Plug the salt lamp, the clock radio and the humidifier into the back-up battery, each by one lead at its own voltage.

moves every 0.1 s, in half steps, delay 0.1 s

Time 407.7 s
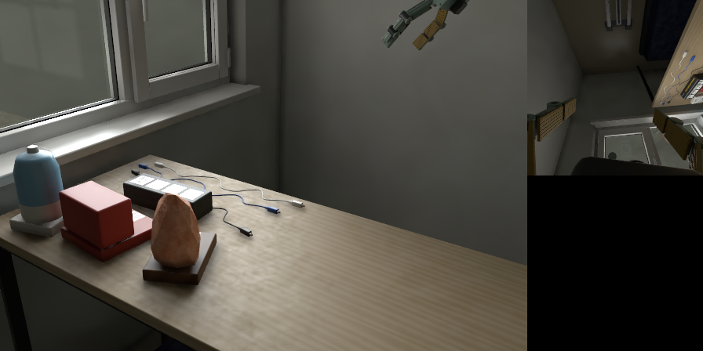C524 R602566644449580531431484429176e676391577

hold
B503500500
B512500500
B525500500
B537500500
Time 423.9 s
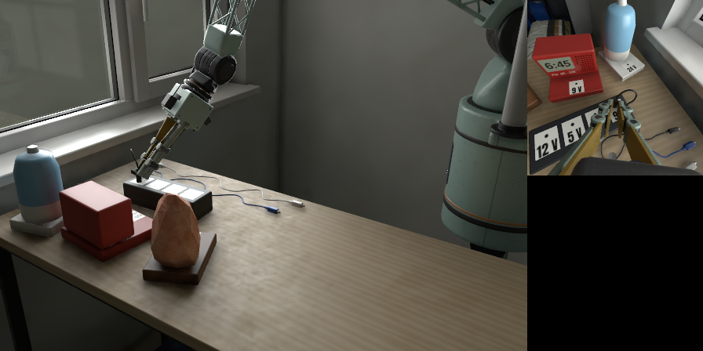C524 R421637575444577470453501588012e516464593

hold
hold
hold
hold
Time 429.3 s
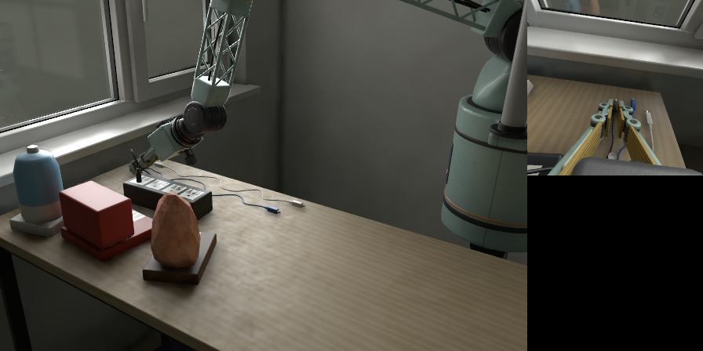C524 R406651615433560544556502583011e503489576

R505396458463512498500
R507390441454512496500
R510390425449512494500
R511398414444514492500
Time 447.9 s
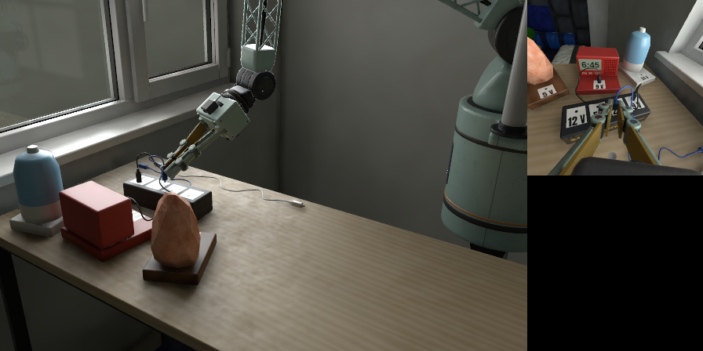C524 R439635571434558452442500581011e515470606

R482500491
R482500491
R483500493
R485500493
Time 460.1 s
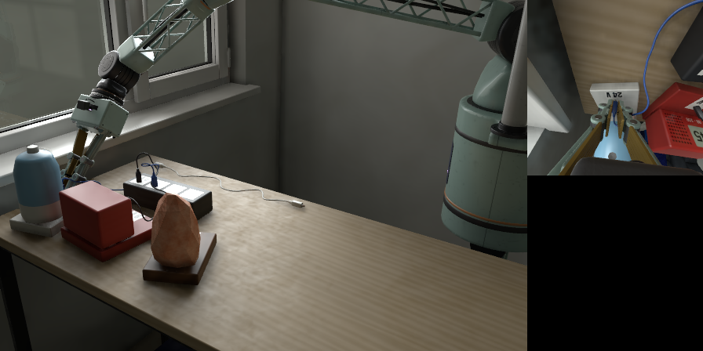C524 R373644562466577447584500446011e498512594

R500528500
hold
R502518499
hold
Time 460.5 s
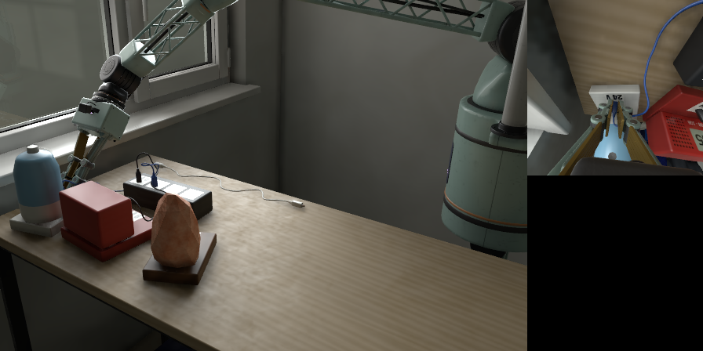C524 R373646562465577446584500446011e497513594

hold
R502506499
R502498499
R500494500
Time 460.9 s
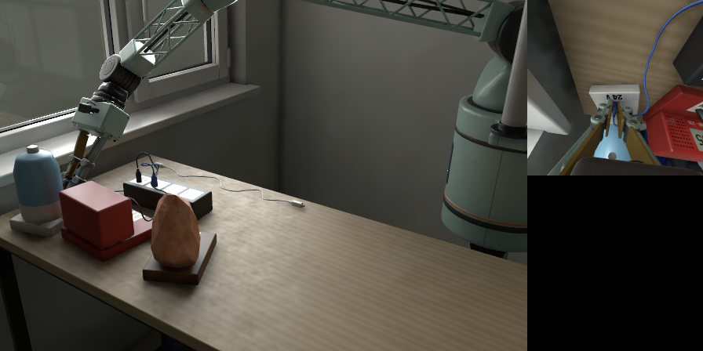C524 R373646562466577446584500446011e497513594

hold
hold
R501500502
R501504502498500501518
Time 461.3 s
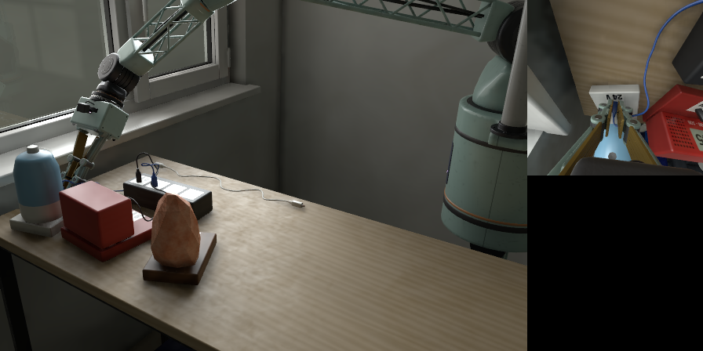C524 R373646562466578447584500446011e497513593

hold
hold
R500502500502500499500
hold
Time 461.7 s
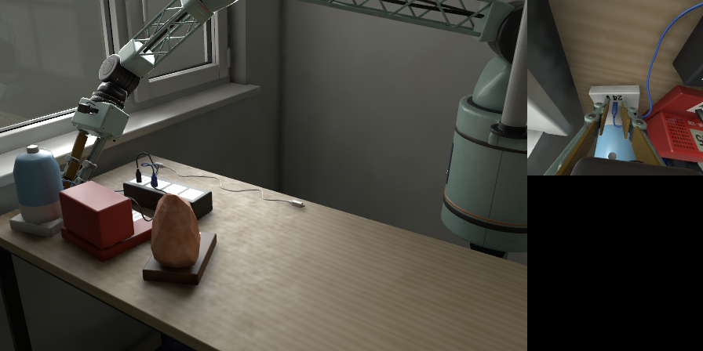C524 R373646562466578447584500446030e497513594

hold
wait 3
R501502497
hold
hold
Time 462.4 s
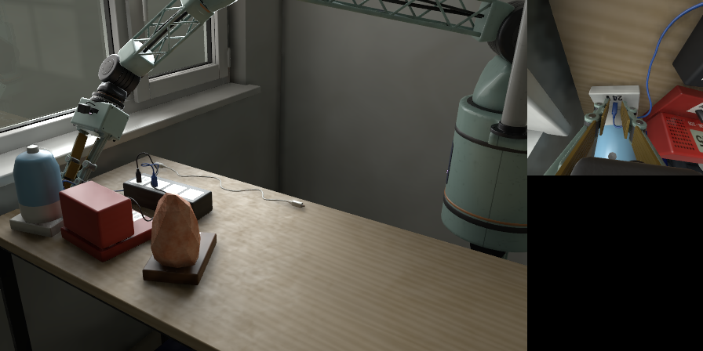C524 R373646562466578447584500446030e497513593

R508488510
R516472522499502498500
R529452543504502499500
R538444557509502501500
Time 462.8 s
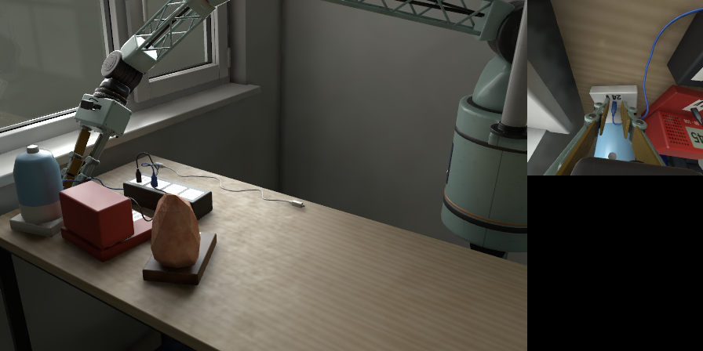C524 R376641567465578448584500445030e499506596

R550448572524494509500
R559458579541488514500
R563470580552480516500
R563480580558476516500
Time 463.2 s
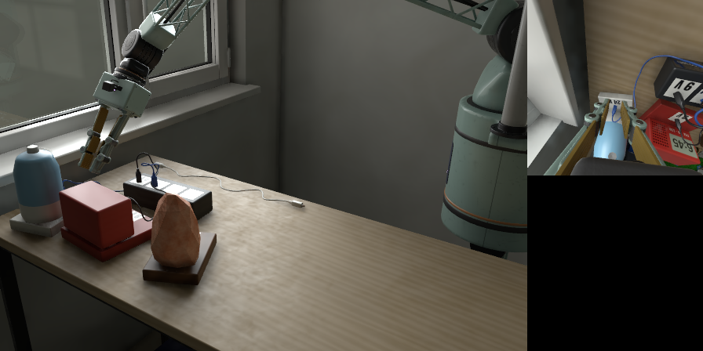C524 R387632582459584464586522453030e508482597

R561490579560474514500
R559496573561472511500
R555500568560470509500
R552504560558470510500
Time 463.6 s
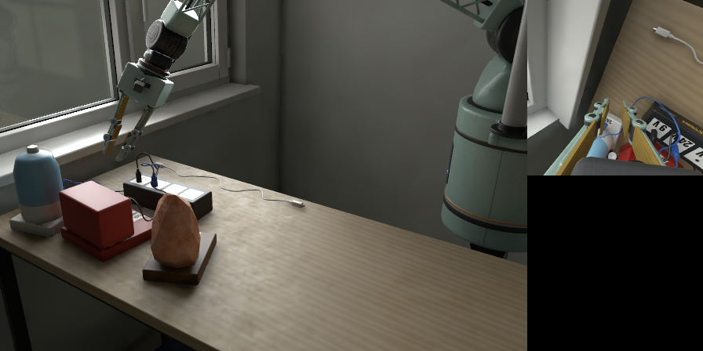C524 R399631598453588490588545484030e514467594

R551508557556470508500
R553512556554472505500
R558518558554472505500
R565520560556468504500
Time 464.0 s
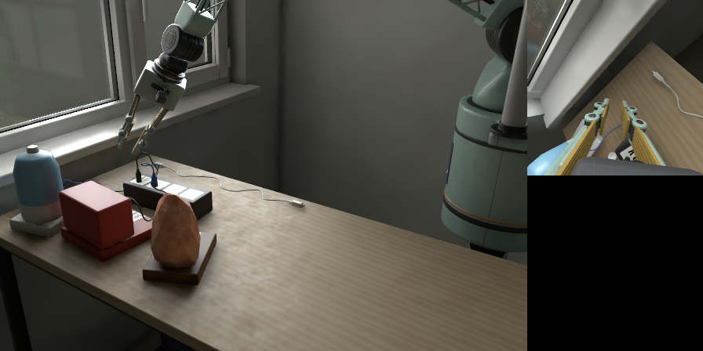C524 R405631608449585509585549516030e516463591

R557518561559468501500
R550518559561468498500
R544520555561468498500
R540518550559468499500
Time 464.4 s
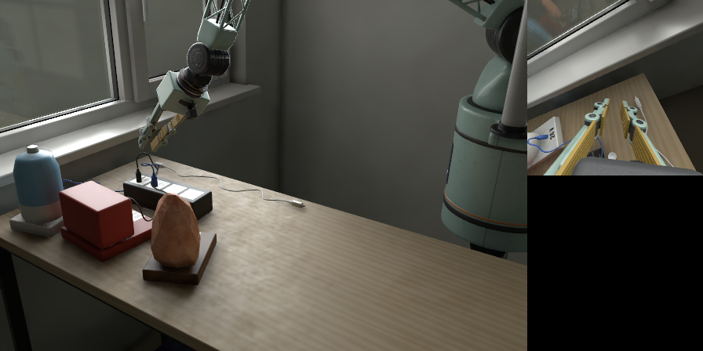C524 R417634620442577528575537555030e517463590

R531520540554472498500
R526522531550476498500
R516524522543480496500
R509522514533484497500
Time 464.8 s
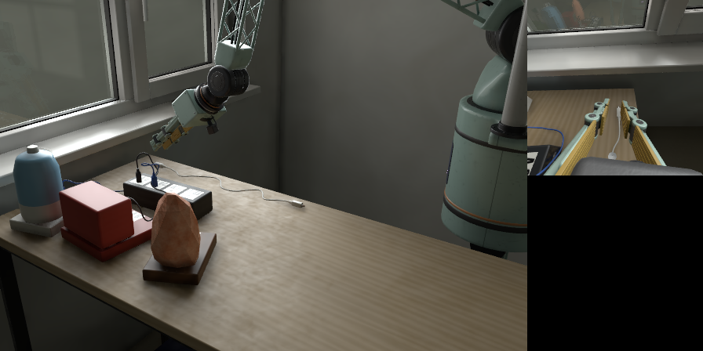C524 R423639629435564541559509580030e512471590

R504518505523490499500
R500512500513494500500
R499506498506498500500
hold
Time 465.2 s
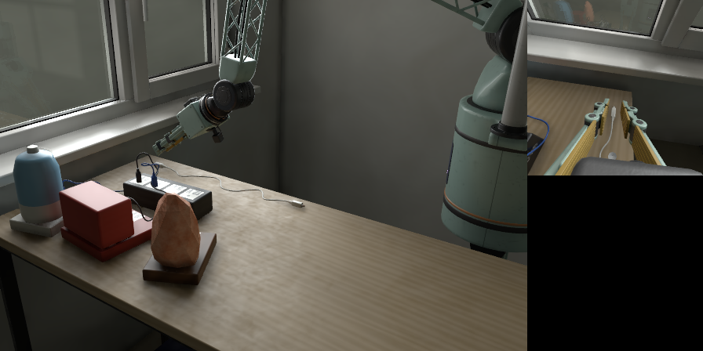C524 R424641630433560543555500584030e510475589

hold
hold
R497516503
R492532507500500500495
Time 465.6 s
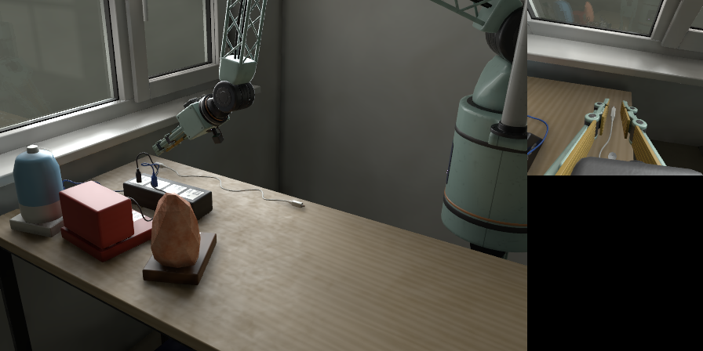C524 R424641630433560544555500584030e509476589

R490546508
R491546505
R494540502
R499532503500498500500
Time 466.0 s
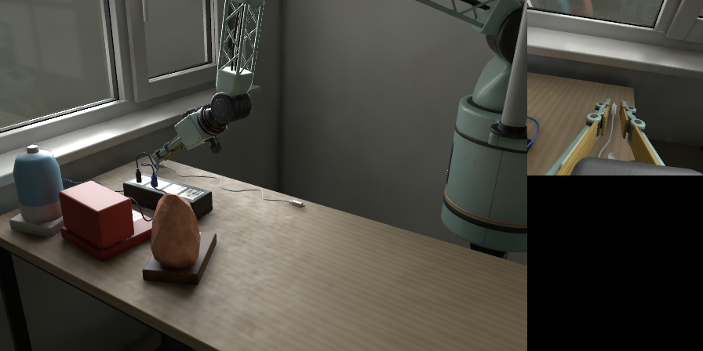C524 R422651631433560544555500583025e505486590

R500520500
R500510500
R500506500
R500506500
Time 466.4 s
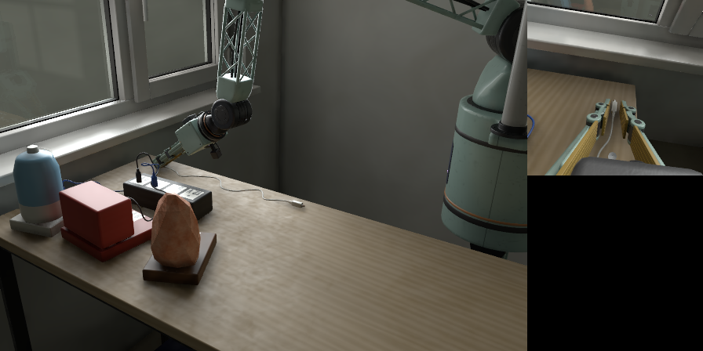C524 R422654631433560544554500584025e504488591

hold
R500506500500500500490
R500506500500500500490
R500506500500500500490
R500506500499500498491
R500504500499500498493
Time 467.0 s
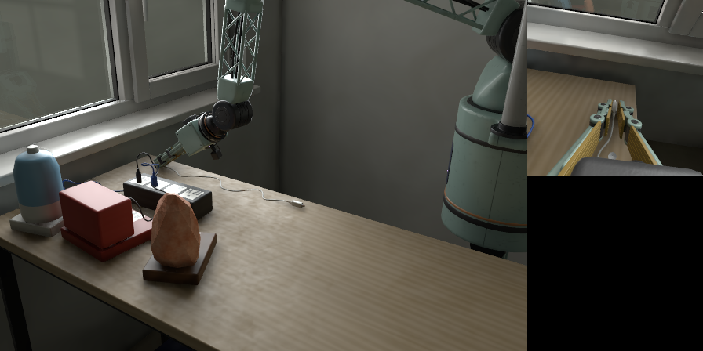C524 R422654631432559544554500584014e504489591

R500504500499500498493
R500504500499500498493
R500504500499500498494
R500504500500500500494
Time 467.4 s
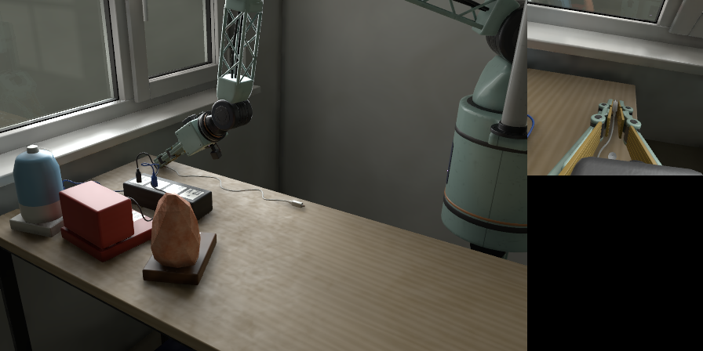C524 R422654631433560544554500584012e504488591

R500504500500500500494
hold
hold
R502486499498502501500
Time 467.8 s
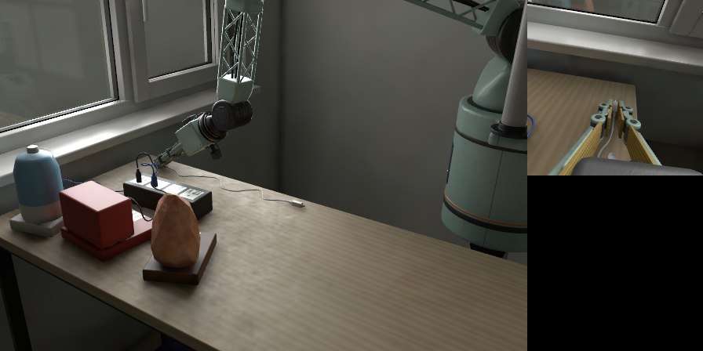C524 R422654631433559544554500584011e504488591

R506466498494504500500
R516442490483514499500
R526432483471526495500
R536432469461536492500
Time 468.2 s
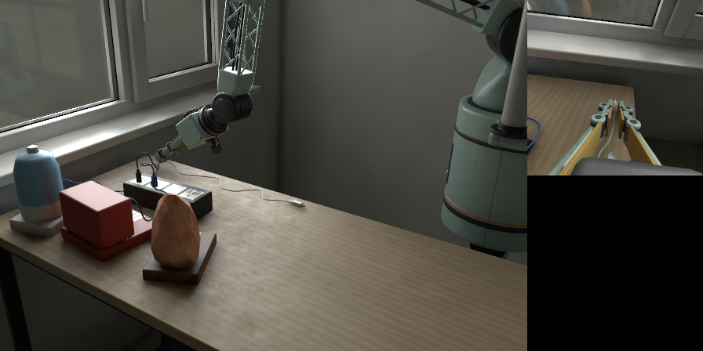C524 R423648630434561543558505582011e507481590

R540438455453542491500
R541448442449542492500
R540456431449540492500
R535462423447538493500
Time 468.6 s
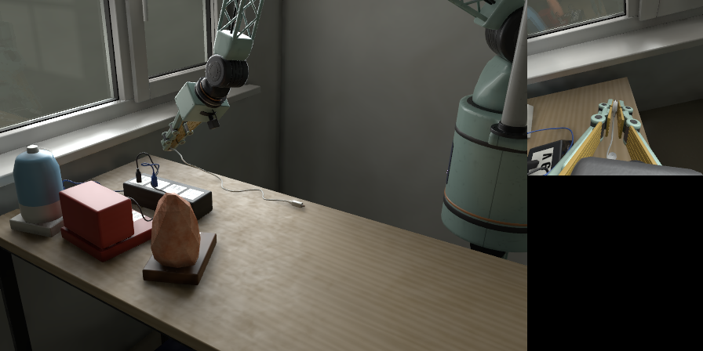C524 R431635622447575539577525558011e517461585

R531466418445538493500
R526470415441536495500
R523474412440534497500
R522478408439532495500
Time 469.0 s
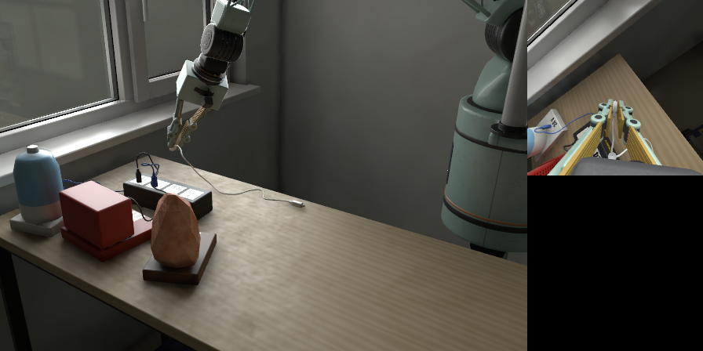C524 R437628606457588522590538523011e526448582

R517480408441532495500
R516484406441532493500
R510486404440530491500
R514496404439530489500
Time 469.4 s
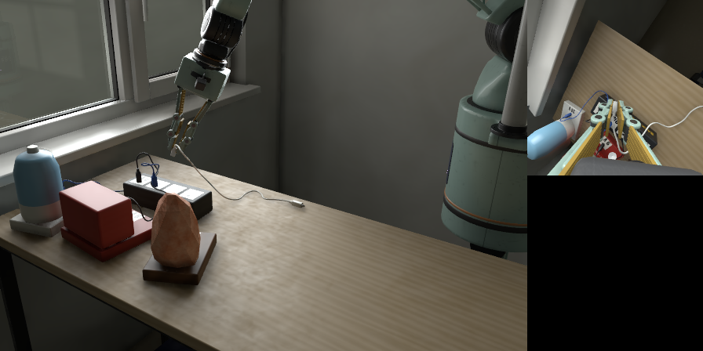C524 R441623587462592497591537485011e530442583

R507498409439530489500
R503506421442528492500
R499514435449526492500
R495520455458522493500
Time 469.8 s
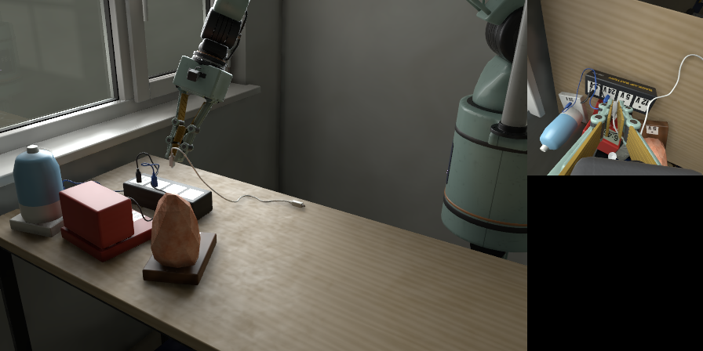C524 R443624566465588468585516450011e527446587

R497522472467516496500
R499518485478510497500
R500516494485508499500
R499510498
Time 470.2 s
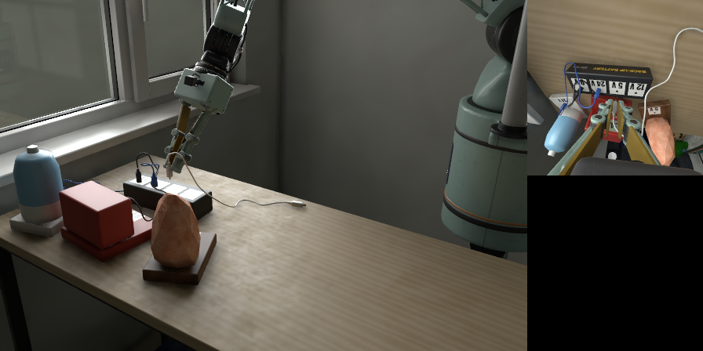C524 R443627561464582456580503440011e524451591

R500506500496502499500
hold
hold
hold
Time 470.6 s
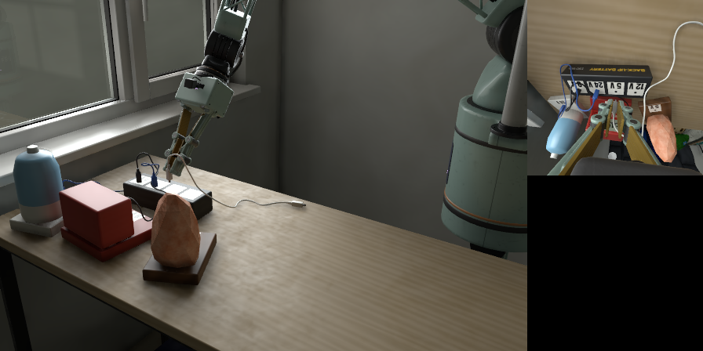C524 R443629561463581453579500438011e523454592

R501510504
R504520507
R504526505
R503524503
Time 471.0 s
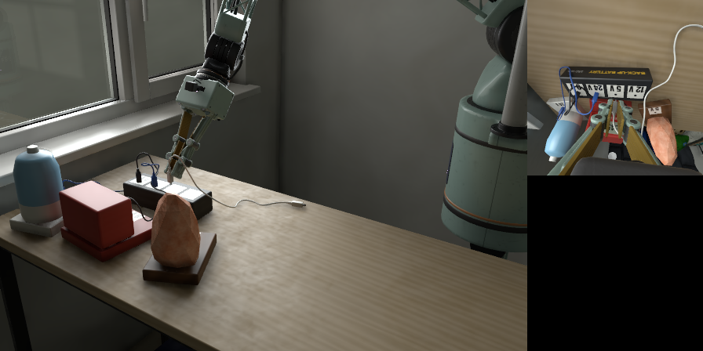C524 R443632562464581454579500438011e522455593

R501522502
R500520500
R500520500
R502520499
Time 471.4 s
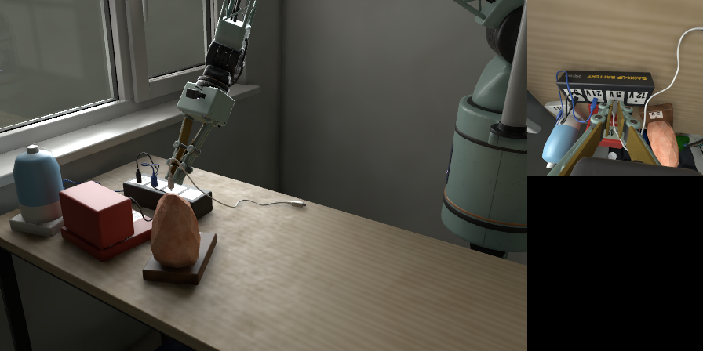C524 R444636562463580453579500438011e519459594

R502524499
R502526499
R502524499
hold
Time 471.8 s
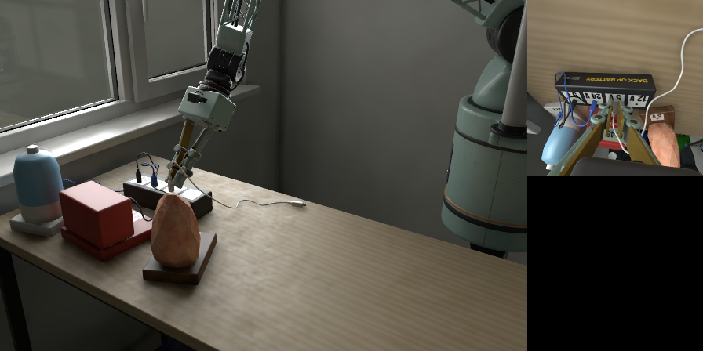C524 R443638562462579452579500438011e518461595

hold
hold
R502506499
R502496499
hold
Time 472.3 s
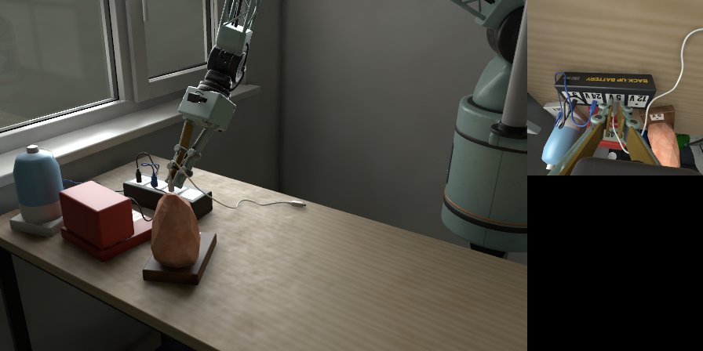C524 R443638562462580452578500438011e518461595

R502496499
hold
R502496499499500498500
hold
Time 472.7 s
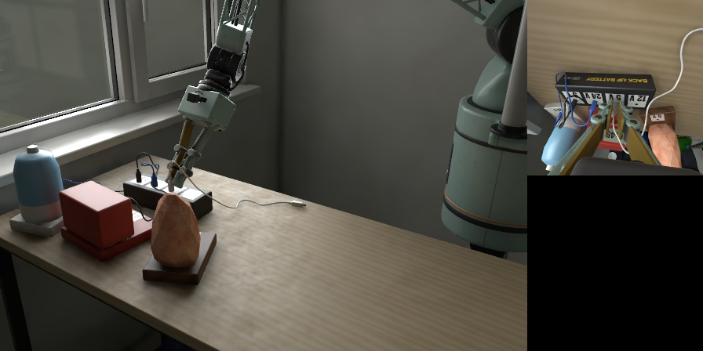C524 R443638562463581454578500438011e518460594

R503496501
hold
R500500500
R500504500499498498518
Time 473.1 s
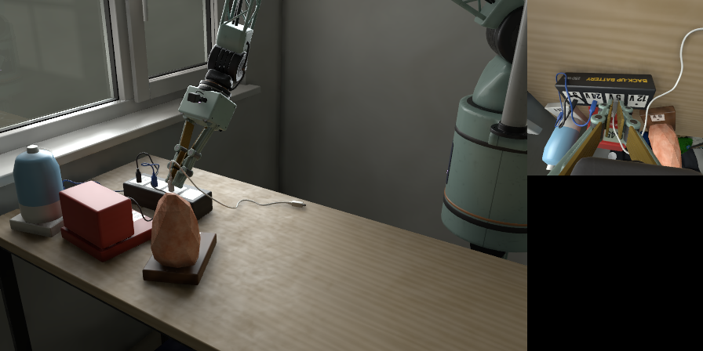C524 R443638562463581454578500437011e518460594

hold
R500506500
hold
R500502500
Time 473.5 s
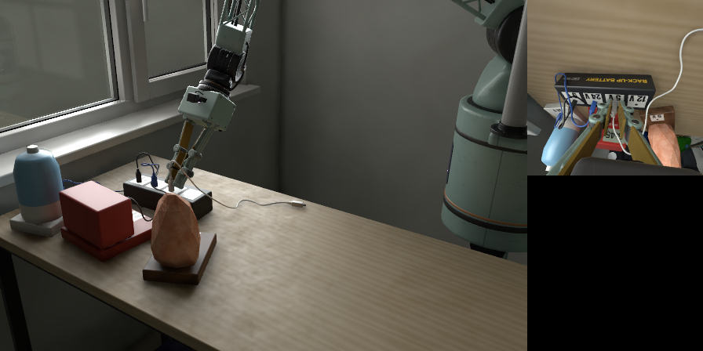C524 R444638562463580454578500438023e518461594

hold
hold
hold
R507486508
R517470519500502500500
